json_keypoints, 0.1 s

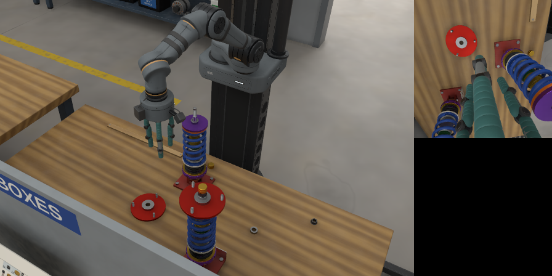R 599 45 257, -1 1 -100, -81 -59 0, 57. Base. Camera 1411 663 1159, -67 -37 -65, -50 87 2
{"arm": {"points": [600.5, 43.9, 376.8, 630.6, 67.2, 256.6, 568.2, 22.1, 256.9]}, "base": [0.0, 0.0, 0.000]}

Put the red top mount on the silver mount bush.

{"arm": {"points": [617.9, 36.6, 325.8, 649.6, 59.8, 206.0, 587.2, 14.8, 205.5]}}
